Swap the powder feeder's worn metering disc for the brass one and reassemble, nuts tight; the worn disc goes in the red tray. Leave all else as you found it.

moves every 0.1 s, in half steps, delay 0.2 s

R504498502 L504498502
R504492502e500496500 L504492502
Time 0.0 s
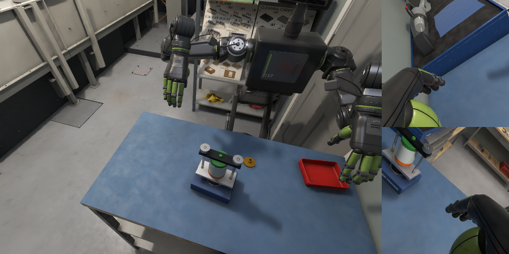C548 R491605387500600499481499402096t515488623i521606624m504606625r487607622l472604602e475604467 L601605318500600500519500598096t515512623i521394624m504394625r487393622l472396602e648614368

R501480502e500482500 L501480502e498482501
R501464502e500466500 L501464502e498466501
R503450500e500456497 L501452502e497454500
R503442500e500460486 L504444502e497448500
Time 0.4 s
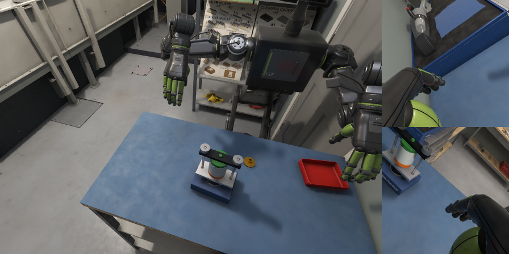C548 R491602387500600499481500402096t515488623i521606624m504606625r487607622l472604602e475602467 L601602318500600500519500598096t515512623i521394624m504394625r487393622l472396602e648612368

R504444502e501462487 L504446502e497450500
R504450502e500458497 L502452503e497454500
R504456502e500458503 L502458503e500458500
R501460502e499458506 L502460503e500462500
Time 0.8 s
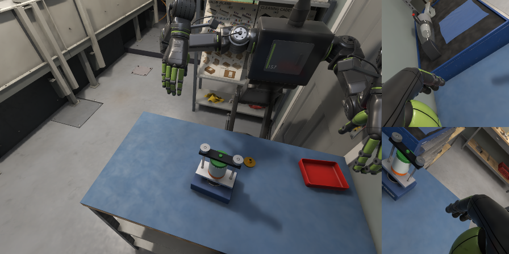C548 R491591387500600499481499402096t515488623i521606624m504606625r487607622l472604602e475593465 L601590318500600500519500598096t515512623i521394624m504394625r487393622l472396602e648601368

R501470502e500462510 L503470500e500470500
R502484503e499474513 L503484500e501484502
R504494502e500490507 L504494502
hold
